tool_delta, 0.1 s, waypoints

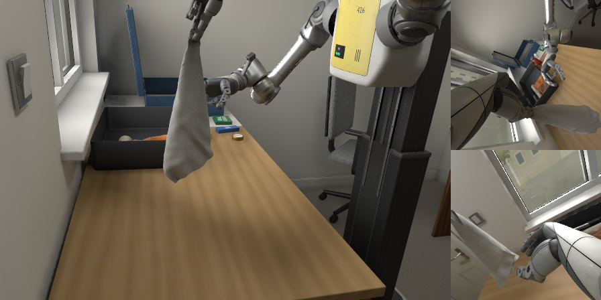R -30 270 1072, -11 43 -90, -99 0 13, 31, tips 15 27 135, 25 74 136, 7 74 136, -11 44 71. L -68 69 931, -39 92 -3, 11 1 -99, 0, tips 17 -43 135, 21 -54 135, 7 -49 134, -11 -46 60. Base. Camera 551, 2 36 93, 100 -5 0

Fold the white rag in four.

R499503497502500498499t500500500i500500500m500500500r500500500 L501499500503496509500t504469486i500517493m498511493r500500500
